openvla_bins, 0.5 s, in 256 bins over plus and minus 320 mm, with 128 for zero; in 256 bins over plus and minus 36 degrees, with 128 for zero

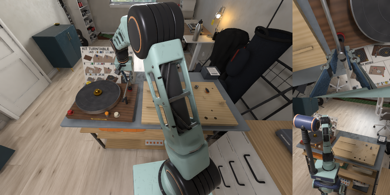R -124 -127 772, 2 45 89, -100 -4 4, 23. Base. Camera 640, 0 -67 -74

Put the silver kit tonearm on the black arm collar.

128 131 132 126 128 128 25 128 128 128
